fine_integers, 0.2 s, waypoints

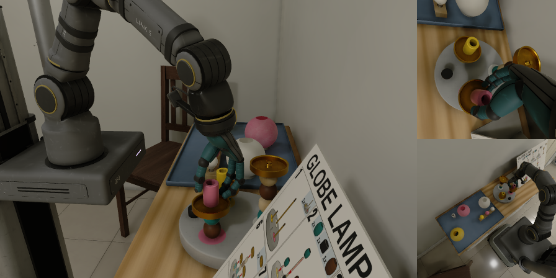R 424 -196 127, -35 -25 -90, 74 51 -43, 40, tips 12 13 104, 18 66 106, 4 66 105. Base. Camera 479 -659 410, -12 92 -38, 99 12 -3
42401,-19562,12727,-13415,-25546,5833,4022,1247,1315,10426,1826,6604,10556,367,6591,10525,0,0,0

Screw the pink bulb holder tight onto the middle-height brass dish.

42299,-19565,12725,-1043,-30495,7014,4067,1198,1260,10422,1823,6611,10508,367,6659,10483,37,-37,6
